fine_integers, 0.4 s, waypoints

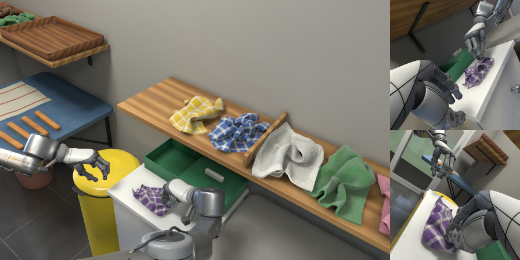R 707 -67 782, 1 37 -93, 4 93 37, 0, tips 19 50 132, 26 59 135, 7 56 134, -11 47 60. L 594 179 803, 28 -31 -91, -74 54 -41, 21, tips 16 -33 134, 25 -70 135, 7 -70 135, -11 -44 71. Base. Camera 211 -571 1637, 62 51 -60, 67 -74 7
70708,-6719,78213,632,30780,5979,0,1871,5030,13177,2567,5858,13509,664,5563,13449,-1075,4662,6004,59440,17852,80326,-13174,26517,-6196,2097,1568,-3271,13351,2537,-6953,13514,676,-7024,13497,-1083,-4384,7057,0,0,0

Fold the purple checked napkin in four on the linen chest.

70741,-6744,78210,632,30781,5984,0,1966,6310,12590,2332,4886,13116,599,4749,13002,-1071,4586,6057,61935,16198,80449,-16535,26685,-6126,1378,1619,-3902,13245,2488,-6538,13481,675,-6603,13419,-1083,-4386,6992,-20,2,3
